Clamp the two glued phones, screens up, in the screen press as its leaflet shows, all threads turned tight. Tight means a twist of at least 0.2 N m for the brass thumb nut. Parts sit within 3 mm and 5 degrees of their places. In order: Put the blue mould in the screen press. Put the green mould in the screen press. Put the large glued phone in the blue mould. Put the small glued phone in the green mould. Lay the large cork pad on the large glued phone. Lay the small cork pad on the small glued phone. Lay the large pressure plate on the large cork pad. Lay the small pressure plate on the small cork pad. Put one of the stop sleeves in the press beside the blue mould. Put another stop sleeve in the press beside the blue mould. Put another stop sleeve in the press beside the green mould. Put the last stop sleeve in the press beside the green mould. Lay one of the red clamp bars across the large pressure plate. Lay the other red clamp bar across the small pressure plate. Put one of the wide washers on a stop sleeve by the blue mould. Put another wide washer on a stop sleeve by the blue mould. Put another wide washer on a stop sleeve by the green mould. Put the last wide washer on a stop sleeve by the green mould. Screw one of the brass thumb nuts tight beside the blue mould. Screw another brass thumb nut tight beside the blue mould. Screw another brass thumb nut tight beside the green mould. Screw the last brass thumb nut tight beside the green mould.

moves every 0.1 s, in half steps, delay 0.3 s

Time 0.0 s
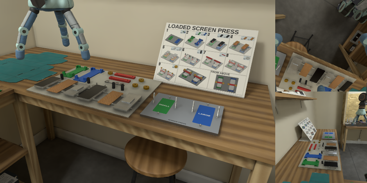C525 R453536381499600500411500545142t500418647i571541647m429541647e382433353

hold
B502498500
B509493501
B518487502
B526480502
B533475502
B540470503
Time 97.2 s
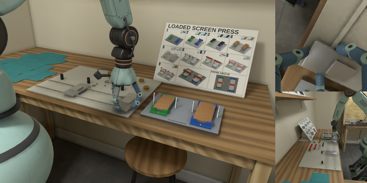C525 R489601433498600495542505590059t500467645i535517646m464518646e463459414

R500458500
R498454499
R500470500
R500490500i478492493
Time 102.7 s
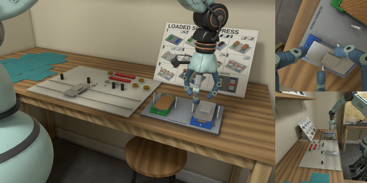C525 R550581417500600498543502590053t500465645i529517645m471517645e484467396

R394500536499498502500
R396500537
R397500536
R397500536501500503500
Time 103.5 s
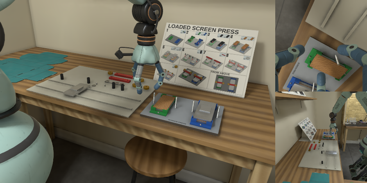C525 R506580433500600497542503591067t500458647i536521647m464521647e461450404

R396502535
R394502536501500503500
R396508537
R396516537
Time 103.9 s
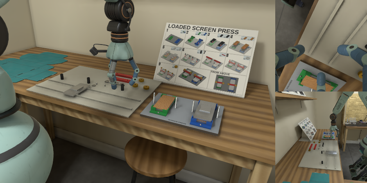C525 R483581441500600496542503591067t500458647i536521647m464521647e450446407

R399524537501498503500
R403530535
R405534531
R415532528499500502500
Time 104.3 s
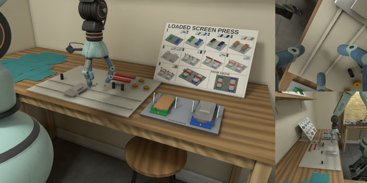C525 R460582449500600496542504590067t500458647i536521647m464521647e440446411

R430528524
R450520519501500503500
R473510511
hold
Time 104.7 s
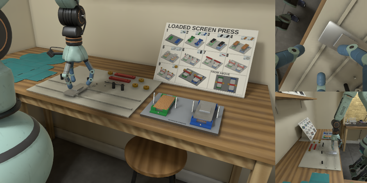C525 R440589456499600495542504591067t500458647i536521647m464521647e433449420

hold
hold
R500520500
R498540499500502500500
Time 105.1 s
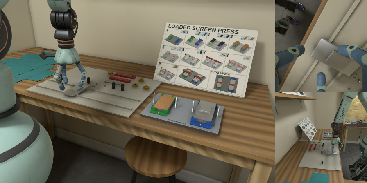C525 R434592458498600496542505591067t500458647i536521647m464521647e430451423

R500544500
R500536500
R500520500
hold
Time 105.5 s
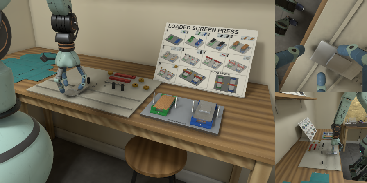C525 R434596458498600495542505591067t500458647i536521647m464521647e431454426

hold
Rt500506500i495497500m505497500
Rt500512500i489494500m511494500
Rt500512500m511494500
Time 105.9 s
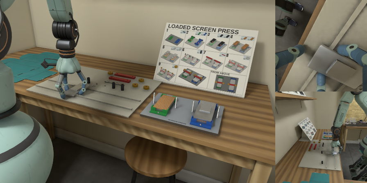C525 R434601459498600496542505590067t500458647i536521647m464521647e431457430

Rt500512500i501501500m500500499
Rt500512500m499502499
Rt500501499i493498498m507498498
Rt500503497i485493496m515493496
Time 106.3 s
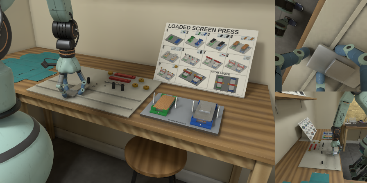C525 R434600459498600496542505590054t500470647i533517648m467517648e431457429

Rt500507495i478487493m522487493
R500498500t500512495i475487491m525487491
R500486500i475490491m525489491
R498470499m524491491
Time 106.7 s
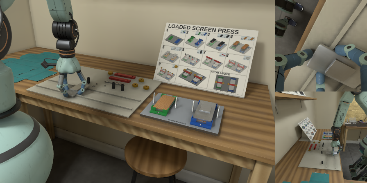C525 R434601458498600496542505590050t500475645i533517647m468516647e431457429

R500458500
R500454500
R500470500m525491491
R500488500
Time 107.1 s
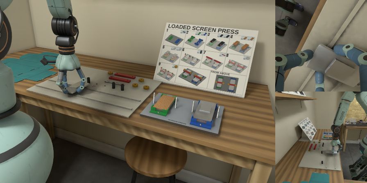C525 R433596458498600496542505590047t500476645i532515647m468515647e431455427

hold
hold
R527490492
R557480484
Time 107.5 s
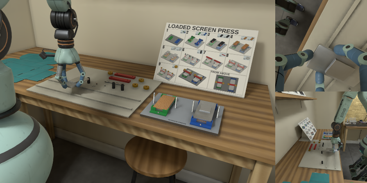C525 R433591458498600496542505590047t500476645i532515647m468515647e430451423

R579472477
R586468474
R593468472
R597472472501502498500t500510496i475492491m525491491
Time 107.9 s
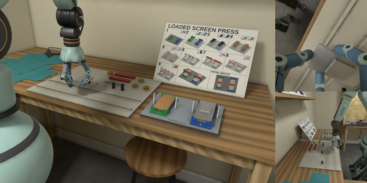C525 R442589456498600496542505591047t500476645i532515647m468515647e433450420

R598478471
R601486470
R601494470
R600498472
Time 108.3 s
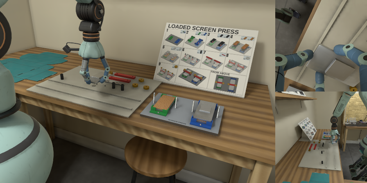C525 R462582450497600497543504590047t500476645i532515647m468515647e440446413

R598498471
R598500471
R598500471499502497500
R600500472
